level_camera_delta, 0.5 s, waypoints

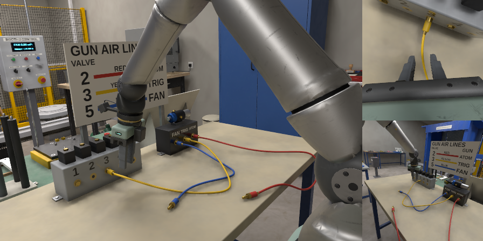R -172 318 738, -18 98 6, 31 -1 95, 30. Camera 411, -1 26 96, 100 4 0

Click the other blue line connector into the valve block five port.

R561499466499424501500
